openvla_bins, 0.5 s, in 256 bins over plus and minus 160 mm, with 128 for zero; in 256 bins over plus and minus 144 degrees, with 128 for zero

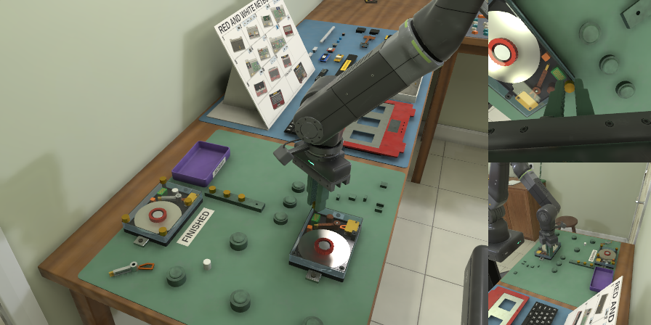R 145 79 858, 1 81 59, -55 -49 68, 13. Base. Camera 616, -2 -81 -59

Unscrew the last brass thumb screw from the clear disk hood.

128 128 128 127 82 94 0 128 128 128
